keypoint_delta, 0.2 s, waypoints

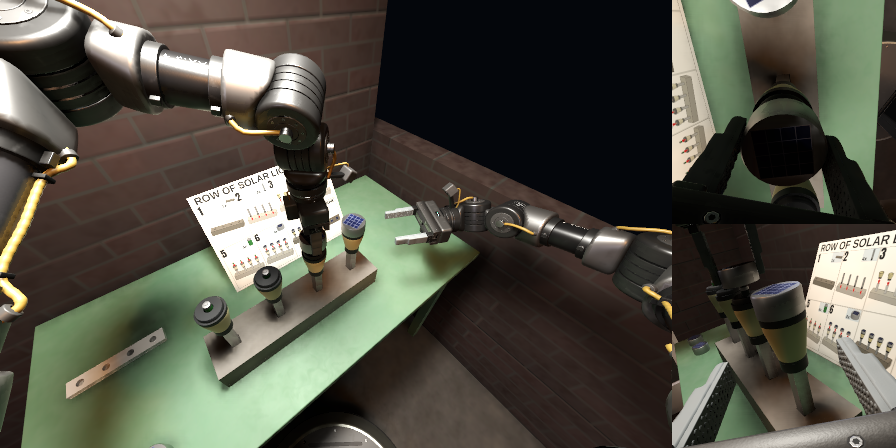R 148 439 424, -99 7 -13, -13 0 99, 80. L -49 386 341, 0 100 0, 30 0 -95, 58. Base. Camera 660, 0 71 70, 100 0 0

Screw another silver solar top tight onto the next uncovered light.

R500500500 L500506500498500510503500491 B500500500
